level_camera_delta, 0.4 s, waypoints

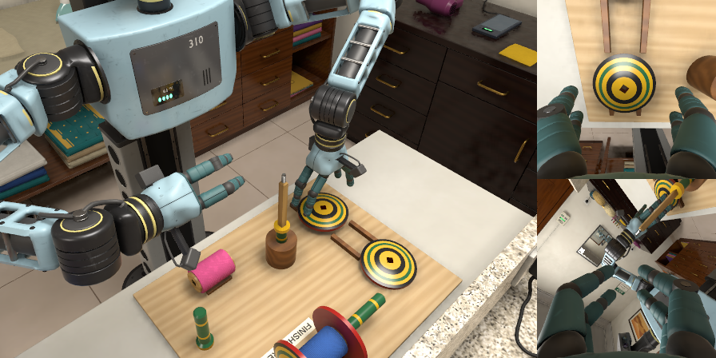R -67 446 487, 62 20 76, -64 70 33, 28, tips 19 -22 131, 19 22 131, -19 22 131, -19 -22 131. L 124 680 693, 0 100 0, -75 0 -66, 112, tips 19 68 130, 19 -68 130, -19 -68 130, -19 68 130. Base. Camera 769, 0 68 73, 100 -1 0

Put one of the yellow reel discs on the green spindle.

R509500513469512421501t500500500i500500500m500500500r500500500 L500500500t500500500i500500500m500500500r500500500 B500500500
